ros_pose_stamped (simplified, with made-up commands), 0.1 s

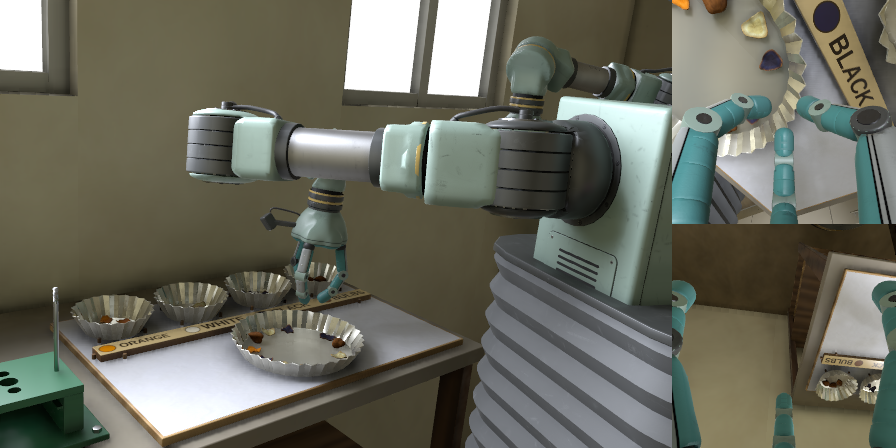R 448 -64 259, 0 0 -100, 0 100 0, 142, tips 0 -82 147, 71 41 147, -71 41 147. L 446 312 79, -3 9 -100, 95 31 0, 25, tips 0 20 146, 18 -10 146, -18 -10 147. Base. Camera -560 646 468, 91 -33 -24, -32 -94 9
right_pose: {position: {x: 0.4479, y: -0.0643, z: 0.2585}, orientation: {x: -0.001, y: -1.000, z: -0.001, w: 0.002}}
right_gripper: {position: 0.1421}
right_thumb: {thumb_x: 0.0000, thumb_y: -0.0818, thumb_z: 0.1467}
right_index: {index_x: 0.0707, index_y: 0.0408, index_z: 0.1467}
right_middle: {middle_x: -0.0707, middle_y: 0.0408, middle_z: 0.1467}
left_pose: {position: {x: 0.4462, y: 0.3116, z: 0.0793}, orientation: {x: -0.586, y: -0.809, z: -0.027, w: 0.039}}
left_gripper: {position: 0.0251}
left_thumb: {thumb_x: 0.0000, thumb_y: 0.0205, thumb_z: 0.1461}
left_index: {index_x: 0.0175, index_y: -0.0103, index_z: 0.1464}
left_middle: {middle_x: -0.0181, middle_y: -0.0103, middle_z: 0.1466}
base: {forward: 0.0000, left: 0.0000, turn_left: 0.000}

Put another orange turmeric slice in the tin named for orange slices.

right_pose: {position: {x: 0.4478, y: -0.0643, z: 0.2586}, orientation: {x: -0.001, y: -1.000, z: -0.001, w: 0.002}}
left_pose: {position: {x: 0.3765, y: 0.3320, z: 0.0792}, orientation: {x: -0.632, y: -0.774, z: -0.007, w: 0.034}}
left_thumb: {thumb_x: 0.0000, thumb_y: 0.0198, thumb_z: 0.1460}
left_index: {index_x: 0.0170, index_y: -0.0099, index_z: 0.1464}
left_middle: {middle_x: -0.0181, middle_y: -0.0105, middle_z: 0.1465}
base: {forward: 0.0000, left: 0.0001, turn_left: -0.001}
